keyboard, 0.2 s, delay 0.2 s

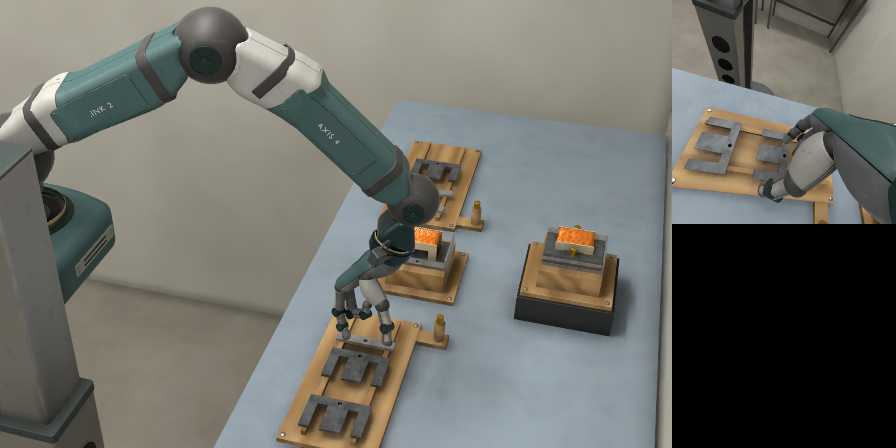R 41 986 1127, 14 90 -41, -74 37 57, 44, tips 15 6 125, 15 87 125, 6 43 74. Base. Camera 1082, 0 57 82, 100 0 0

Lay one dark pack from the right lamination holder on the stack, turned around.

> d2 f15 w1 i5 q6 j6
